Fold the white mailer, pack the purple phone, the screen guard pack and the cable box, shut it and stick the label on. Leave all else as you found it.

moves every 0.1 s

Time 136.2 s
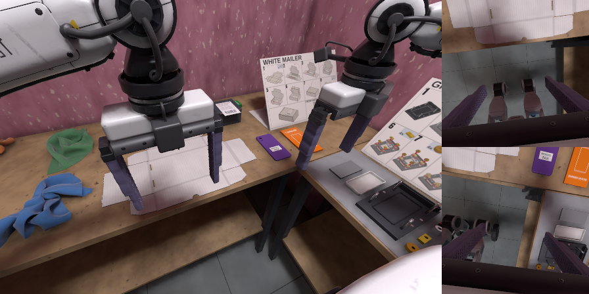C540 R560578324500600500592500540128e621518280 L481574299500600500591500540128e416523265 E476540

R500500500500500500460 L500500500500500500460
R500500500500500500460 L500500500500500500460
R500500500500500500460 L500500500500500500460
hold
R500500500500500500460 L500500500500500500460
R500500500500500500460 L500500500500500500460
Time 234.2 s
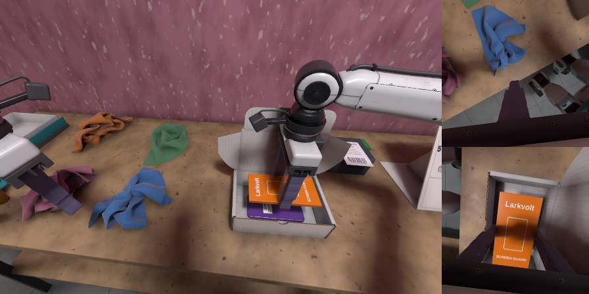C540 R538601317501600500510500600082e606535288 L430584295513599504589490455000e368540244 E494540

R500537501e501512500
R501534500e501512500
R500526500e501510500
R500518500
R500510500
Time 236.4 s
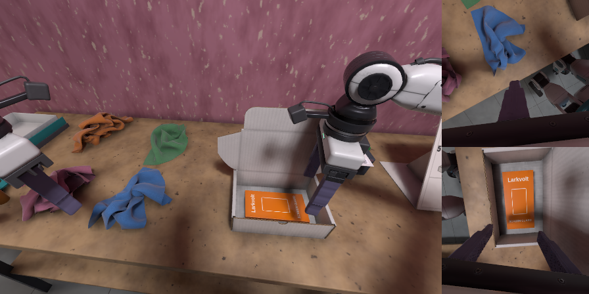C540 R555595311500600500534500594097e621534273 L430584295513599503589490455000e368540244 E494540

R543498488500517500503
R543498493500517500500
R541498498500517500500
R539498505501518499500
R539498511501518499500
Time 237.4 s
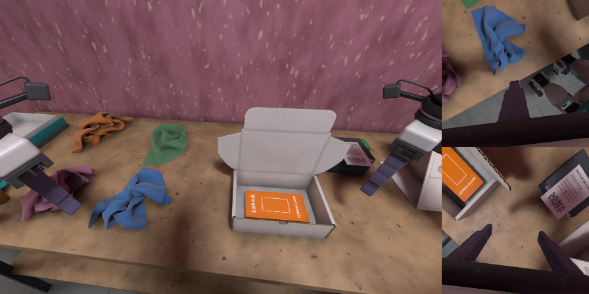C540 R598592319499600505586498551100e634539250 L429584295513599504589490455000e368540244 E494540

R527499532505517500504
R522499535506516500500
R518499539507516500509e494494513
R513499543508515501500
R509499547509515501505
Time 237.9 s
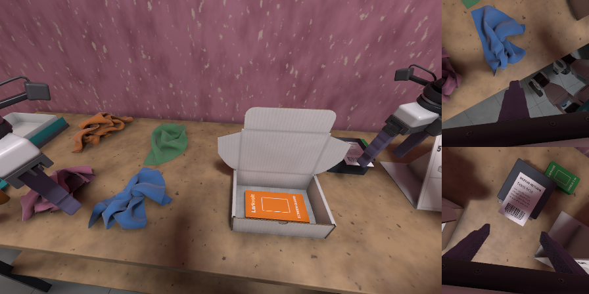C540 R610592338501599516597496522109e631537257 L430584295513599504589490455000e368540244 E494540

R508501549509515501500
R508500551510515500504
R509500551510514500500
R510500551510513501505
R514502550510510500500e482500525
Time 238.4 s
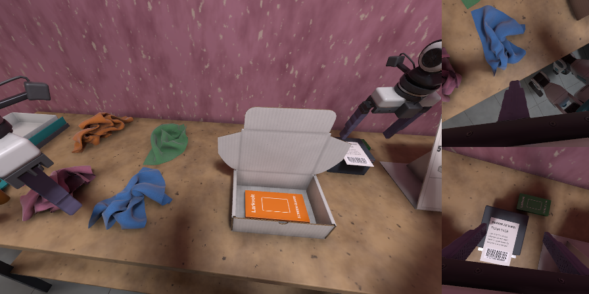C540 R616592365505595530600496494123e623537271 L430584295513599504589490455000e368540244 E494540

R518503549510506499504e481501524
R522505548509503499500e477503525
R522506544508502499500e473504528
R514504528
R504501511503500499500
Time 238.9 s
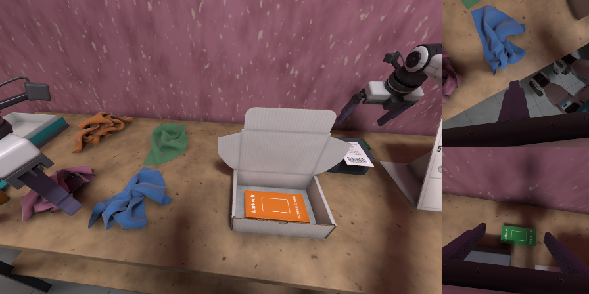C540 R626595386508591541599497486127e610538285 L429585295513599503589490455000e368540244 E494540

hold
hold
R504516500
R508532500
R510536500
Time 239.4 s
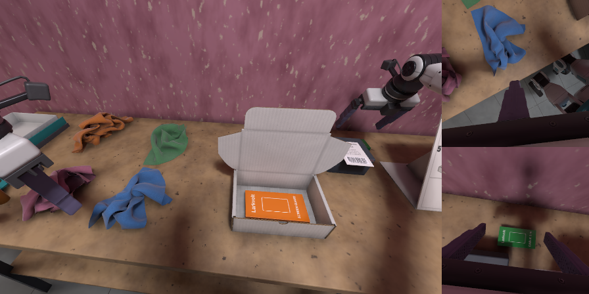C540 R628601388509590543599497486127e611541284 L430584295513599504589490455000e368540244 E494540

R507530501
R503525501
R501523500
R501521499
R500519500
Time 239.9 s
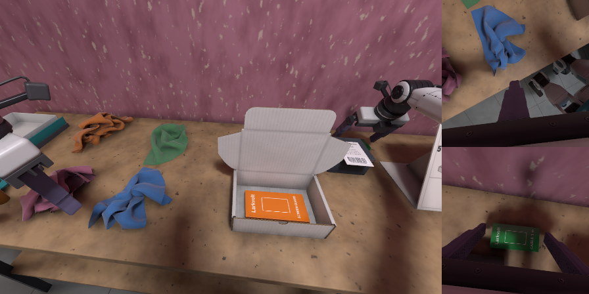C540 R630615388509590543599497486127e610548285 L430584295513599504589490455000e368540244 E494540

R499513500
R500507500500500499500
R500502500
R500501500
hold
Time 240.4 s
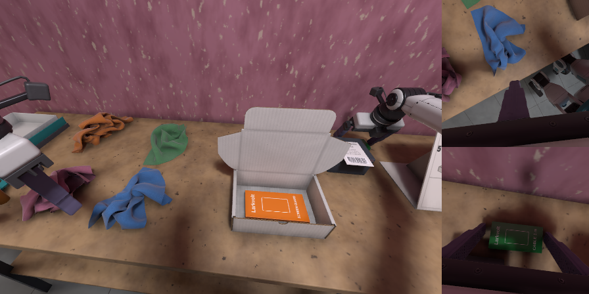C540 R630620388510590543599496486127e609550285 L429584295513599503589490455000e368540244 E494540

R500500500500500500494
hold
hold
hold
R500500500500500500494
hold
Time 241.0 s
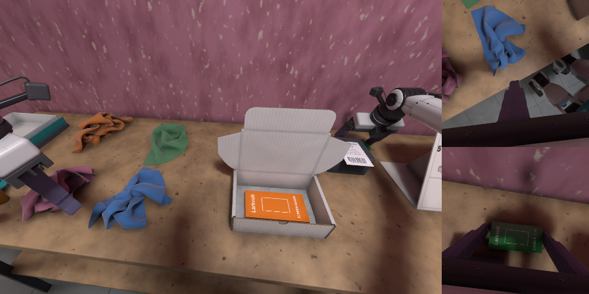C540 R630620388510590543599496486118e609550285 L430584295513599503589490455000e368540244 E494540

R500500500500500500494
hold
R500500500500500500494
hold
R500500500500500500494
hold
R500500500500500500494
hold
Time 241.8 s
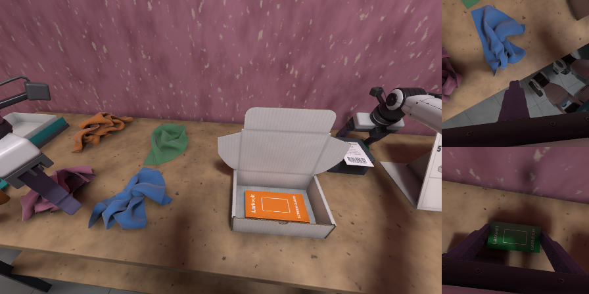C540 R630620388510590543599496486107e609550285 L430584295513599503589490455000e368540244 E494540

hold
R499487500
R497472500500500501500
R492458499499499501500e503478501
R487452497497499501500
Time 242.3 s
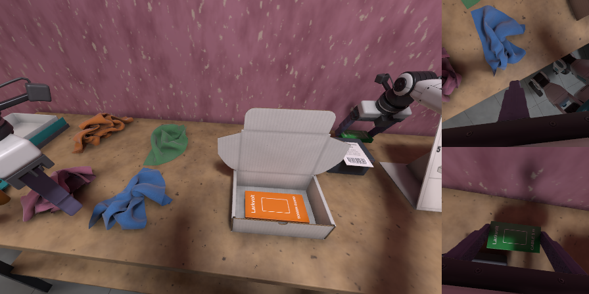C540 R628607388508590542599497487107e610546285 L429585295513599503589490455000e368541244 E494540

R483455490497499501500
R481464481497499501500
R480476467496499501500
R479487455495499501500
R482494448495500501500e528496465
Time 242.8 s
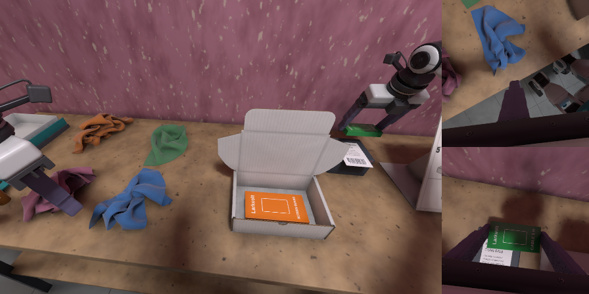C540 R617592371508593537599496489107e620538275 L429585295513599503589490455000e368540244 E494540

R485498445494500502500e525498464
R488502443493500502500e522501464
R490502443493500501500
R491503443494500501500
R490503444494499501500
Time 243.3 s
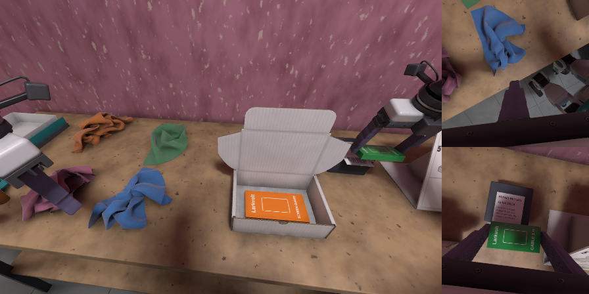C540 R611592341506596528599497489107e632538255 L430584295513599503589489455000e368540244 E494540

R487503447494499501500
R482503452495500501500
R474504461496500501500
R465504470
R456504480
